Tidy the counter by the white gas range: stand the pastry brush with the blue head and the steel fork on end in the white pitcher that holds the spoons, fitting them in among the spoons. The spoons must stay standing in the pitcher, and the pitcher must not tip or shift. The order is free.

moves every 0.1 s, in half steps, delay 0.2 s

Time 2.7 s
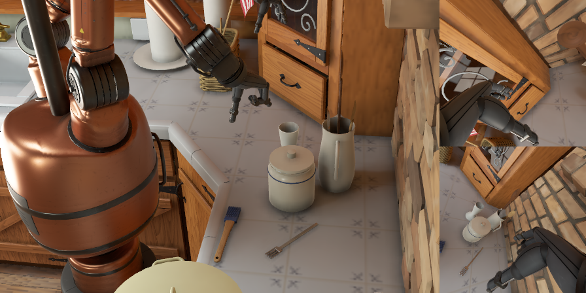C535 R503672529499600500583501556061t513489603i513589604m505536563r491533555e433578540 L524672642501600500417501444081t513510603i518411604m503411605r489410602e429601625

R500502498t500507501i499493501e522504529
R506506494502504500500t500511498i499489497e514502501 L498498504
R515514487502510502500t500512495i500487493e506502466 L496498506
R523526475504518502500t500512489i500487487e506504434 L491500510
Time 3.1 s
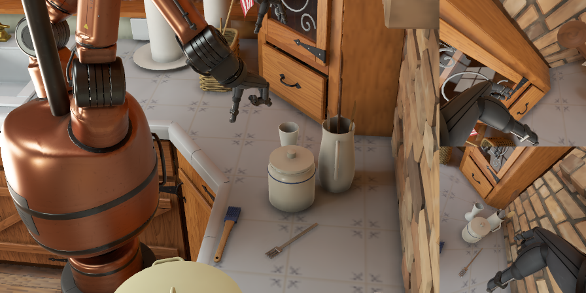C535 R504673529500600501583500555055t513493604i513585605m505536563r491533555e438579546 L524672642501600500417501444081t513510603i518411604m503411605r489410602e429601625

R532538466508526502500t500511488i501490489e513512415 L487500515
R540548458510532503500t501511491i501490493 L487498521
R545556456508536502500t501511495i501490498 L485500525
R544560460508538502500t501509498i501495500 L480500529
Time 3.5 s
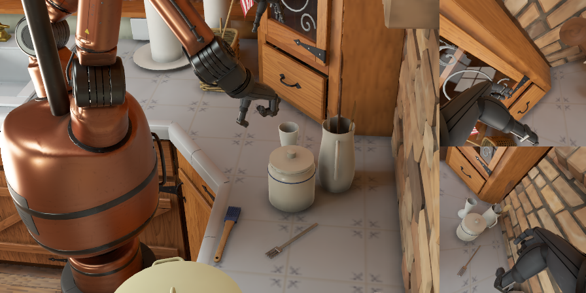C535 R509678525498600504590500545033t513507595i513569593m505536563r491533555e440580534 L523672645501600500417501444081t513510603i518411604m503411605r489410602e428600626

R540562468510538501500t500504499i500496500 L478498531
R534566474510538501500t500501500i500498500 L476498535
R527568482508534500500 L476498537
R519560487508530500500t500501500e469618348 L478500533
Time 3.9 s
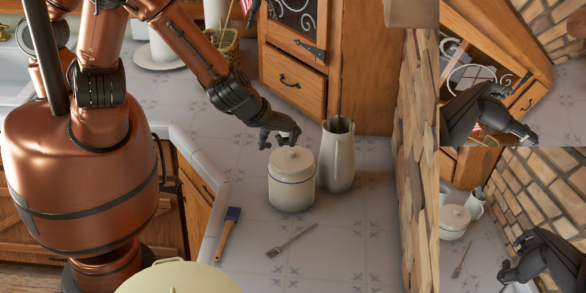C535 R519693516498599513599500515018t514518590i514561591m505536563r491533555e446592506 L518672651501600500417501444081t513510603i518411604m503411605r489410602e424597631

R513544485506526498500t500501500i500498500m500500499e467616380 L481498525
R512546493506524498500t500502500i500500501e483612413 L481500525
R512564503508528498500i500501500e494628426 L478500535
R509584511508534498500i500501500e504646436 L476500543
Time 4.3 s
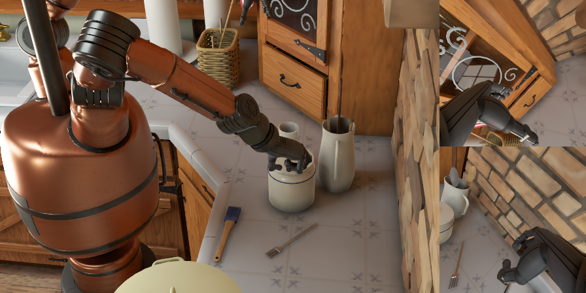C535 R523705514501598519600500494016t514518590i514559591m505536563r491533555e441617479 L513672658501600500417501444081t513510603i518411604m503411605r489410602e421595634

R505594518508538498500e511654453 L473498545
R501598524508538496500e516654473 L472500542
R494600530508536496500e513650489 L472500540e489496513
R492600536508534496500e516636505 L474500539e483492523
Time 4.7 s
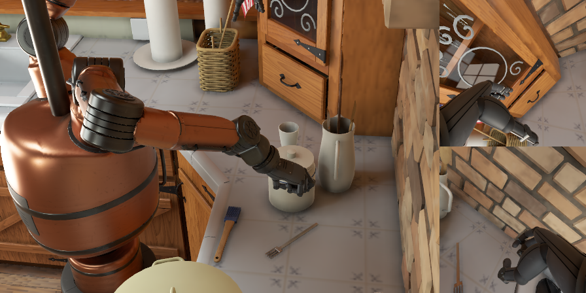C535 R525723517508597524595500469016t514520590i514560592m505536562r491533555e443649469 L508672667501600500417501444081t513510603i518411604m503411605r489410602e417594639

R490602539508534494500 L476498537e480494529
R488602539506534494500 L478498537
R486600535506534494500 L480500529
R488596527504534492500e495614544 L483498525
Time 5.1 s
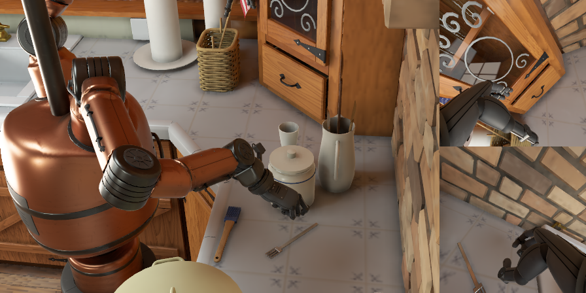C535 R524745524518594527584500445016t514520590i514560592m505536562r491533555e446679472 L502672675501600500417501444081t513510603i518411604m503411605r489410602e413593644

R491586518502530492500e489598543 L487500519
R493570510502526494500e490576539 L489500517
R496550504502518496500e497546526 L491500512
R498530502500512496500e505520514 L494498508
